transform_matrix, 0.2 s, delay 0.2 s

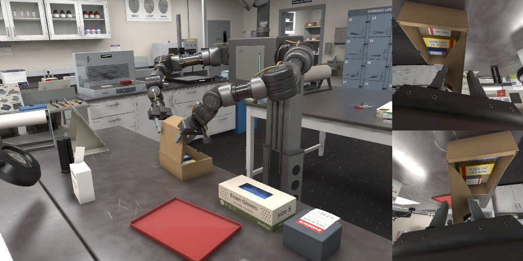R 563 -100 178, 12 70 -71, -98 -2 -19, 45. L 558 86 178, 15 -69 -71, 98 2 19, 46. Base. Camera 1117 1215 582, -46 -84 -28, -87 49 -4
right matrix: 0.148 -0.982 0.118 0.563 -0.716 -0.024 0.697 -0.100 -0.682 -0.188 -0.707 0.178; gripper: 0.045
left matrix: 0.118 0.982 0.147 0.558 0.723 0.017 -0.690 0.086 -0.680 0.187 -0.708 0.178; gripper: 0.046
base: 0.000 0.000 0.000

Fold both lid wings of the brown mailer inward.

right matrix: 0.133 -0.986 0.103 0.551 -0.736 -0.028 0.677 -0.144 -0.664 -0.166 -0.729 0.189; gripper: 0.057
left matrix: 0.141 0.980 0.141 0.552 0.716 -0.003 -0.698 0.129 -0.683 0.199 -0.702 0.181
